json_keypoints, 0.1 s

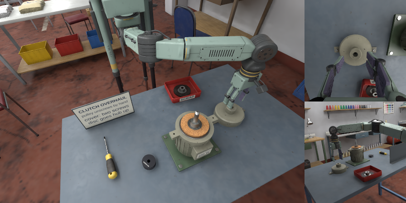R 751 330 116, 0 0 -100, 6 -100 0, 62. Base. Camera 1074 -124 628, -66 16 -74, 32 95 -8
{"arm": {"points": [751.5, 330.6, 235.8, 748.7, 371.2, 115.7, 753.6, 289.4, 116.0]}, "base": [0.0, 0.0, 0.000]}

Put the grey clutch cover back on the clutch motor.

{"arm": {"points": [750.6, 330.1, 224.8, 748.9, 367.7, 104.9, 753.4, 292.9, 104.8]}}
